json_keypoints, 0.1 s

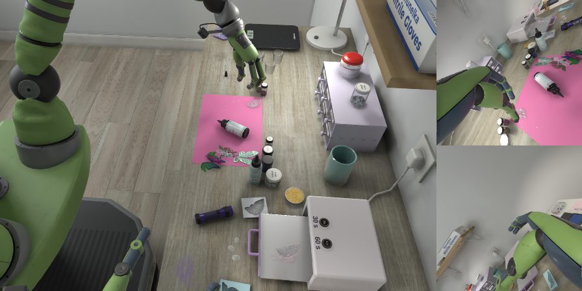R 529 -258 292, 58 82 -7, 82 -58 0, 118, tips 15 -28 141, 23 110 144, 6 110 144. L 618 395 111, 8 8 -99, -77 64 0, 31, tips 15 -18 147, 23 -63 144, 6 -64 143. Camera 610 -459 790, -6 65 -76, 100 8 0
{"right": {"points": [459.6, -355.9, 299.8, 472.2, -218.2, 291.4, 585.1, -297.8, 291.8], "thumb": [15.1, -27.7, 140.8], "index": [23.2, 110.2, 143.8], "middle": [6.2, 110.4, 143.8]}, "left": {"points": [609.0, 385.4, 230.2, 598.5, 411.7, 110.8, 637.8, 379.3, 111.1], "thumb": [14.7, -17.7, 146.6], "index": [23.4, -63.4, 143.5], "middle": [6.2, -63.9, 143.4]}}

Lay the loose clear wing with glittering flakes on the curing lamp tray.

{"right": {"points": [459.8, -355.9, 299.8, 472.2, -218.3, 291.4, 585.2, -297.7, 292.0]}, "left": {"points": [662.7, 388.9, 200.8, 636.1, 421.4, 85.4, 670.1, 383.7, 78.4], "thumb": [14.7, -17.5, 146.6], "index": [23.5, -63.6, 143.6], "middle": [6.2, -64.1, 143.5]}}
